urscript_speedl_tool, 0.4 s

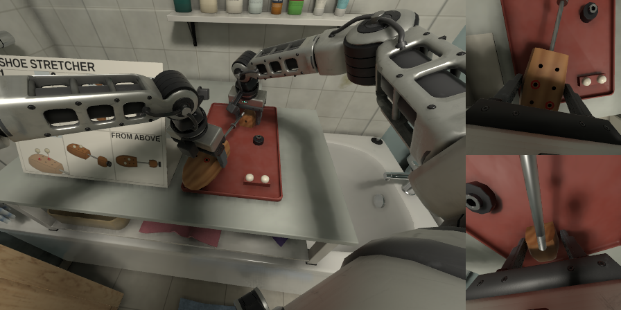R 54 403 566, 9 97 25, -94 0 34, 66. L -64 355 335, 14 96 26, 89 0 -46, 81. Base. Head -26 46. Camera 426, 0 72 69, 100 0 0

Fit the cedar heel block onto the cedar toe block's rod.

speedl(in_tool([-0.001, 0.000, -0.001, 0.00, 0.00, 0.00]), a=5) # right
rq_move(151) # right
speedl(in_tool([0.000, 0.000, 0.000, 0.00, 0.00, 0.00]), a=5) # left
rq_move(90) # left
set_base([0.000, 0.000, 0.000])
set_head([0.00, 0.00])
